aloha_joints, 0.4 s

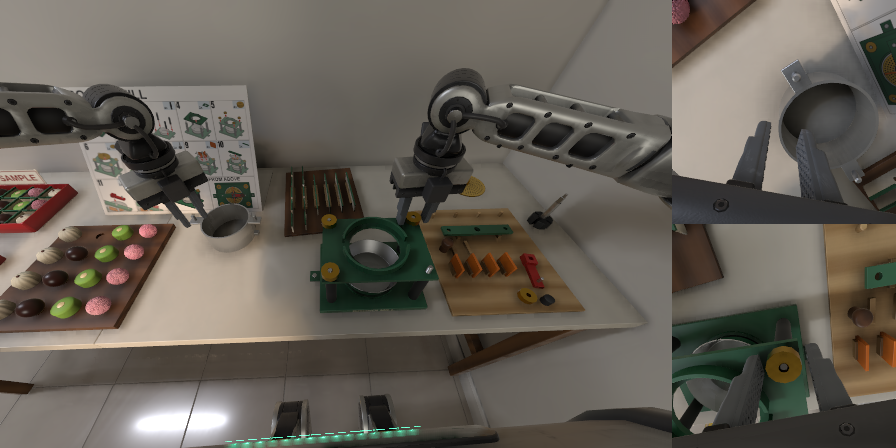R joints 83 46 -80 112 -93 97 -117, 406 -172 975, 0 0 -100, 4 -100 0, 39. L joints 113 52 -123 101 -79 73 -95, 452 273 954, 1 0 -100, 67 -74 0, 25. Torso joints 424. Base. Camera 118 -5 1294, 66 -4 -75, -6 -100 0
[1.967, 0.911, -2.153, 1.760, -1.379, 1.269, -1.659, 0.23, 1.442, 0.806, -1.395, 1.958, -1.625, 1.684, -2.041, 0.35, 0.424, 0.000, 0.000, 0.000]

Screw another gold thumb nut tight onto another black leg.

[1.962, 0.910, -2.155, 1.759, -1.383, 1.263, -1.658, 0.23, 1.439, 0.807, -1.400, 1.960, -1.630, 1.677, -2.074, 0.19, 0.427, 0.000, 0.000, 0.000]
